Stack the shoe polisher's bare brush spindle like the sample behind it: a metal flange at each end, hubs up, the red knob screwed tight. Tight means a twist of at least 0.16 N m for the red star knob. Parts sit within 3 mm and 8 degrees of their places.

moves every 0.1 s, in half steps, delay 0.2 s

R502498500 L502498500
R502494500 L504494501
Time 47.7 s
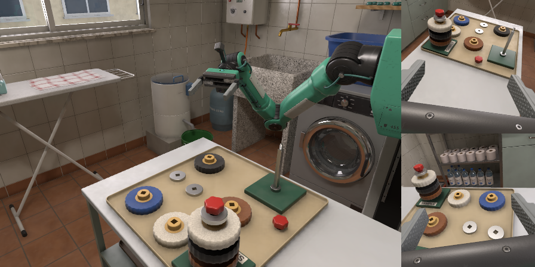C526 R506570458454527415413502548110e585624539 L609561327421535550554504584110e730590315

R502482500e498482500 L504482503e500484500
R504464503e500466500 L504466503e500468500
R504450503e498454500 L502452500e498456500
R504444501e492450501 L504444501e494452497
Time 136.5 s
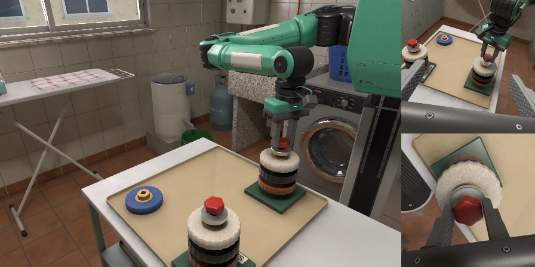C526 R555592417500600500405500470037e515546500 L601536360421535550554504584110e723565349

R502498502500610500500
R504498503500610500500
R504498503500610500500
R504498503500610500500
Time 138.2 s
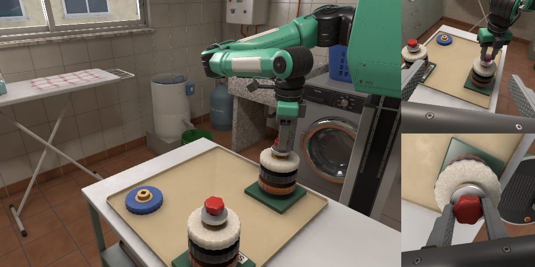C526 R555592417500600500524500597042e516553500 L601536360421535550554504584110e723565349

R504492503
R504482503
R502466500498500500504
R502448502e493470495
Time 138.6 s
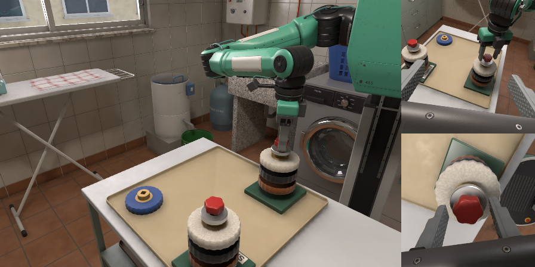C526 R555591417500600500524500597054e516553500 L601536360421535550554504584110e723565349

R502440502493500505503e490460499
R502444502482500512500e493466507
R503452505476500515500e493478521
R503454507474500514500
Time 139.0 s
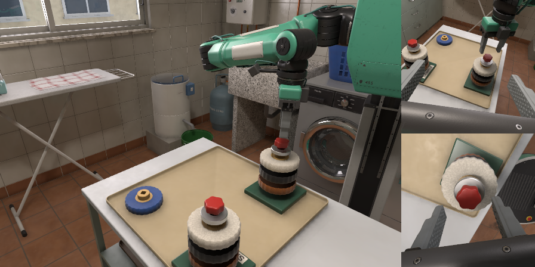C526 R555581417497600496524504597061e515547499 L601536360421535550554504584110e723565349

R505456509474500514506
R506458511473500516500
R510460516473500516500
R513464520476500515500
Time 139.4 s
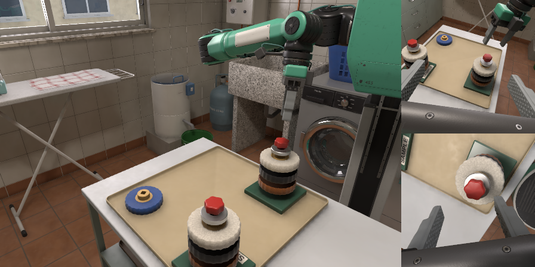C526 R555572418486596477522525594067e514543505 L601536360421535550554504584110e723565349

R513472520480500511503
R512482516487500508500
R506490511493500505500
R503494505
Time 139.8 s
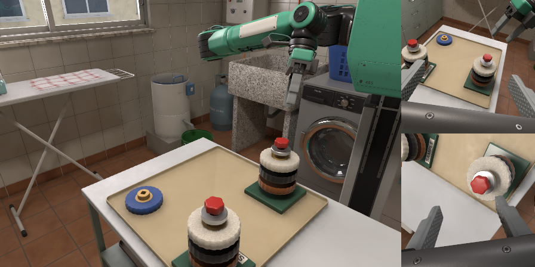C526 R558565422477590462519543588070e513541511 L601536360421535550554504584110e723565349

hold
hold
hold
hold
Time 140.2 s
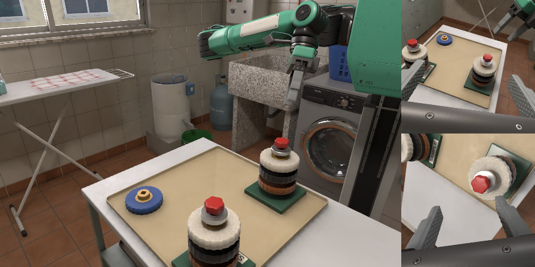C526 R558564423476588460518545588070e513541512 L601536360421535550554504584110e723565349

hold
hold
hold
hold
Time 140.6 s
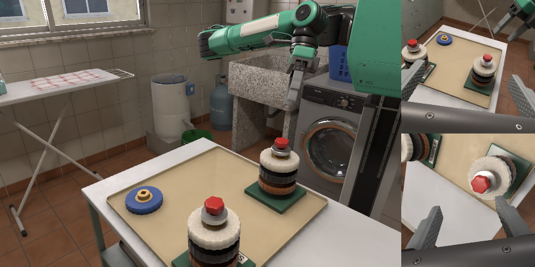C526 R558564423476589460518544588070e513541512 L601536360421535550554504584110e723565349

hold
hold
hold
hold
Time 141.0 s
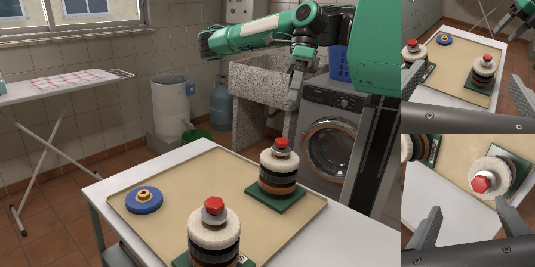C526 R558564423476589460518544588070e513541512 L601536360421535550554504584110e723565349

done
